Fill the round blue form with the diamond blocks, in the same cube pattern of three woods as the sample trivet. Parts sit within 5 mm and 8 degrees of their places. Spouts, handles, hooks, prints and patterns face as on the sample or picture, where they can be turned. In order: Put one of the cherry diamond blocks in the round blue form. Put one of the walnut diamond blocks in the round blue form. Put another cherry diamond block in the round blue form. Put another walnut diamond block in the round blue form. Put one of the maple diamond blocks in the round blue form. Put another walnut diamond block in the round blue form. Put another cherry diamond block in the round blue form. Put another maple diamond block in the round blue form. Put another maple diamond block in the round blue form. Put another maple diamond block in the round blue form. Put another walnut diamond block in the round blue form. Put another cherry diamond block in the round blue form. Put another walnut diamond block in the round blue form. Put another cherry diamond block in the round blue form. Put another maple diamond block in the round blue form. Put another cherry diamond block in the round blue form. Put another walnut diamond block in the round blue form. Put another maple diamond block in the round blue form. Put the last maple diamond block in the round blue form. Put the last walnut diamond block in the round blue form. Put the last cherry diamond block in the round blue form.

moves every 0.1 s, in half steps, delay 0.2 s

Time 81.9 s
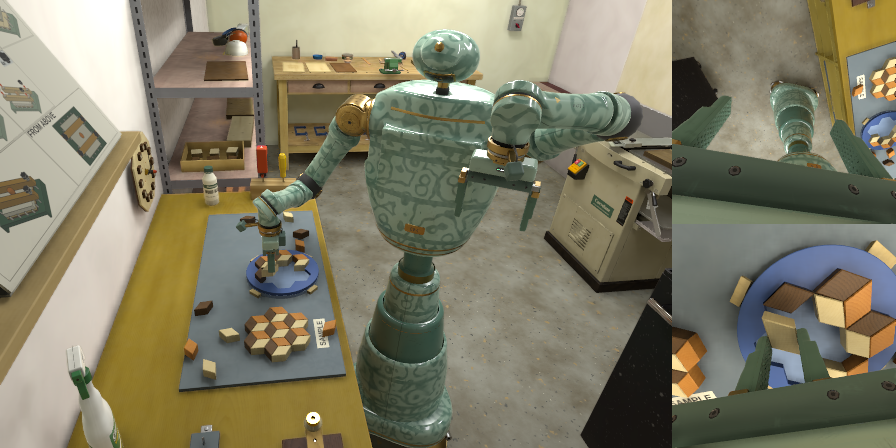C531 R459720536499600501486499599029e484680601 L579615438500600501408500539110e641572472

R497524497
R491516494
R493508495
R498504499
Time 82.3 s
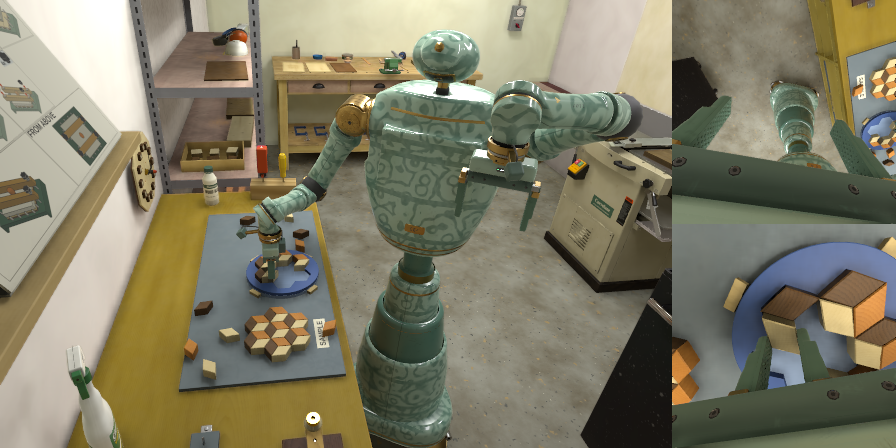C531 R458726535499600501486499599029e488682599 L579615438500600501408500539110e641572472

hold
R500500500500500500510
R500500500500500500506
hold
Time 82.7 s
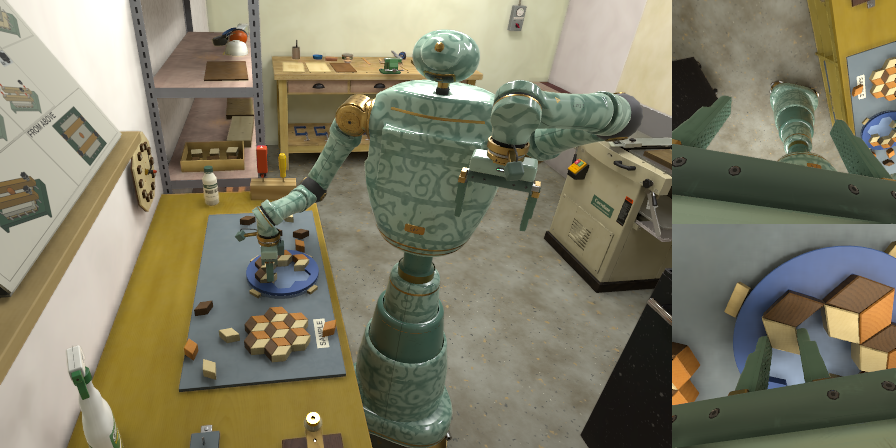C531 R458727535499600501486499599029e488682599 L579615438500600501408500539110e641572472

hold
hold
hold
R500482500
R498468504500500500508
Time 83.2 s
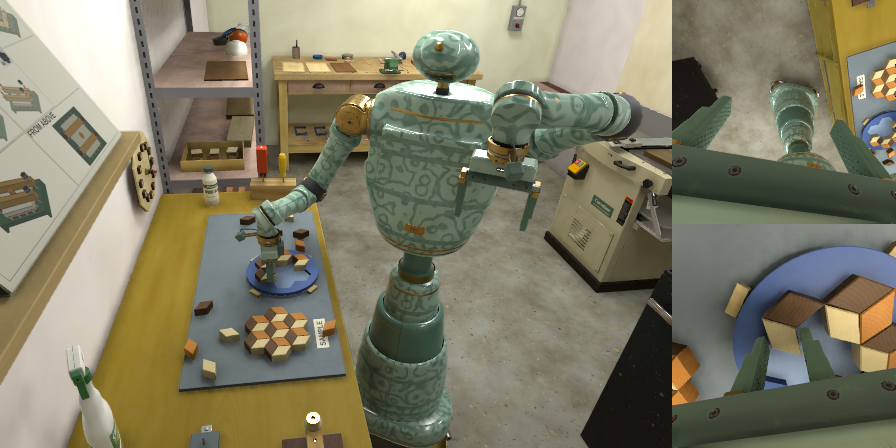C531 R458727535499600501486499599035e488682599 L579615438500600501408500539110e641572472

R494468521500502500500
R487476542500504500500
R477486566500506500500e503488551
R470496585501506498500e515488560
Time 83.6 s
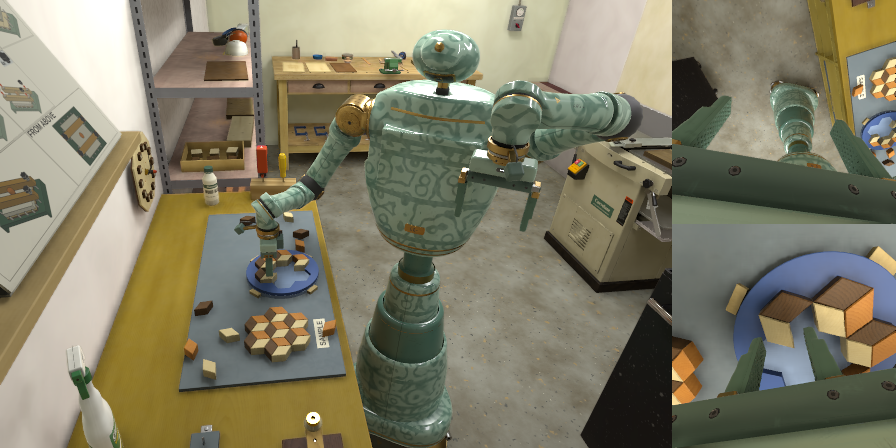C531 R457721538499600501487499599043e486681601 L579616438500600501408500539110e641572472

R467500592501508498500e519486564
R465500596500510500500e522484563
R467500597500508500500e526484558
R467500597502508501500e527484550
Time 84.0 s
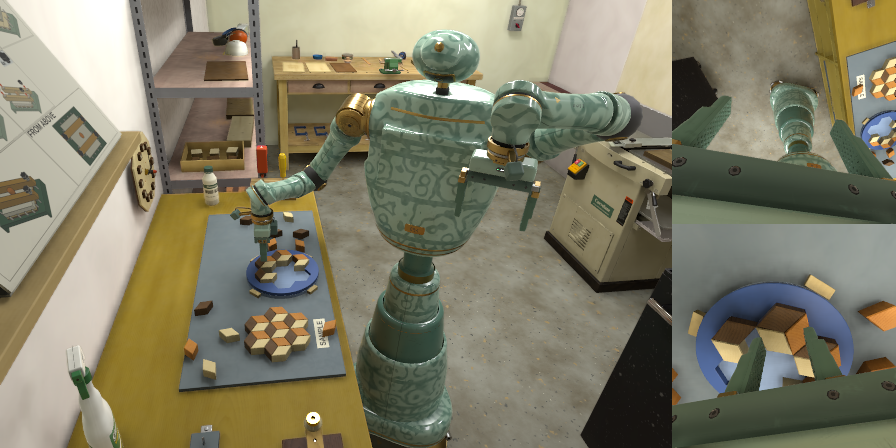C531 R450720556500600501492499600043e488678613 L579615438500600501408500539110e641572472

R465502596502508501500
R465502596502510501500
R467500597502510501500
R465500596500508500500e521488528
